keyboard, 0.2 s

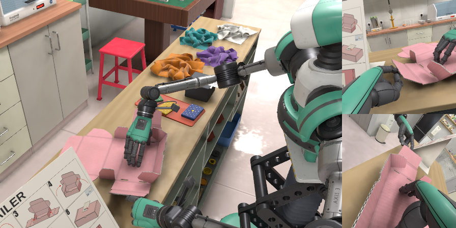R -58 860 916, -2 100 -3, -27 -3 -96, 96, tips 15 -16 122, 21 104 125, 4 108 123, -13 107 122, -28 103 103. L -33 849 657, -8 85 52, 96 20 -19, 0, tips 33 -78 95, 32 -108 122, 6 -40 64, -10 -37 59, -22 -38 54. Base. Camera 873, 3 59 80, 100 -5 0

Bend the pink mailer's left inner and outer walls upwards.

R> x4 thumb 0 -1 0 index 0 1 0 L> d1 r19 w5 l1 index -1 -1 -1
